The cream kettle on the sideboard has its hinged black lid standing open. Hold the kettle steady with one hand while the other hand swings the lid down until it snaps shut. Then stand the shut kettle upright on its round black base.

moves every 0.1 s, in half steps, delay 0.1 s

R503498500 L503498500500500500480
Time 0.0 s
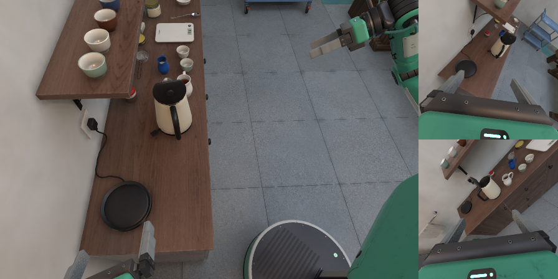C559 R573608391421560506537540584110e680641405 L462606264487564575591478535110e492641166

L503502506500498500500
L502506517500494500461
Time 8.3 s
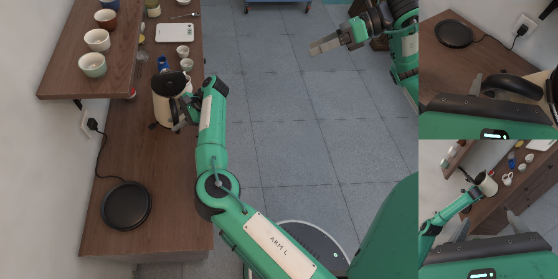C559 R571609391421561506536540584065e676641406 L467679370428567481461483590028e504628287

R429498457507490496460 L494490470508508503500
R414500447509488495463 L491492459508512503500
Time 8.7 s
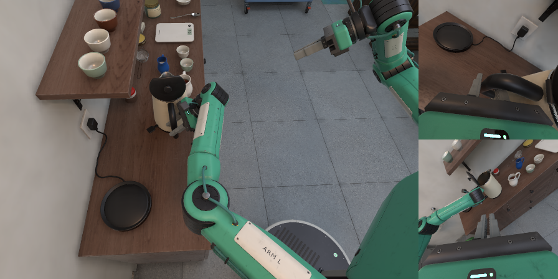C559 R555609382423563503531534589000e655639408 L465680363426566486468484593028e496627277

R403500441511486495500 L488492435508516500500
R404500442511486495500 L488492432510518502500
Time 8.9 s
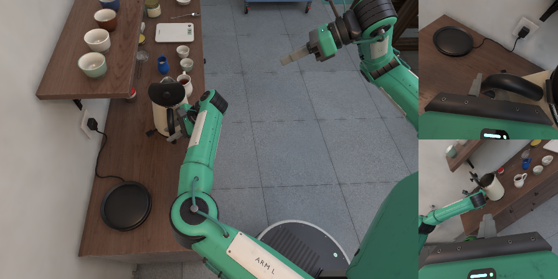C559 R545610377424565501527530591000e643638407 L464680357426566490473485595028e490626269

R404500442511488495500 L486492433508518500500
R404500442510486496500 L490494437508516500500
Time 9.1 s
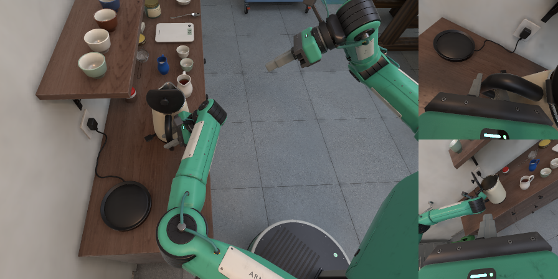C559 R534610371425566500523526594000e632635405 L462680350425566495480485597028e485625260

R401500442510486496500 L490494446508514500500
R403500444510486496500 L494492456510512502500
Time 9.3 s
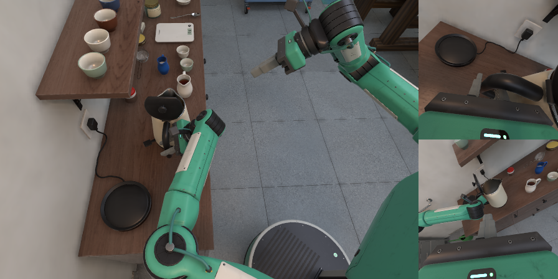C559 R524611365427568499519522596000e621633402 L461680343425566499486485598028e482625253

R404500445510486496500 L495492466510508502500
R405500446510486496500 L499492476511506500500
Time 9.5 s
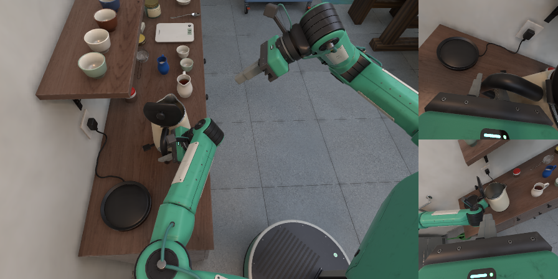C559 R513611359428570498515518597000e612630397 L460680339425566502490485598028e480624248

R404502448511486495500 L500492483510504499500
R402500446510488496500
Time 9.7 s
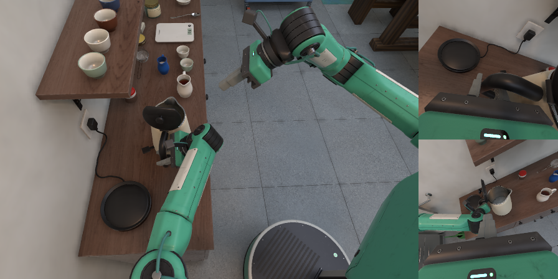C559 R502611354430571497510514599000e603626392 L459681337425566504492485599028e480624245

R405504449510488496500 L504490499
R415516454510486496500 L506488500510500499500
